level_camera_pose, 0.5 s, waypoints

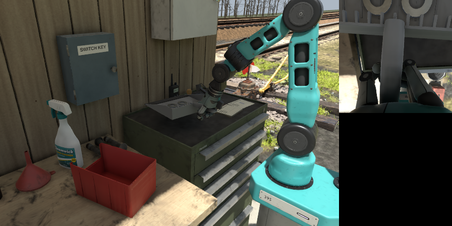R 141 438 962, -27 94 22, 71 4 71, 0, tips 0 -14 114, 19 -23 84, 0 -18 83, -19 -18 82. Camera 585, 0 40 92, 100 0 0
R535610491473594522571504571000t500500500i500500500m500500500r500500500

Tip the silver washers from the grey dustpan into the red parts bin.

R535607491471593523571504571000t500498496i500499496m500500499
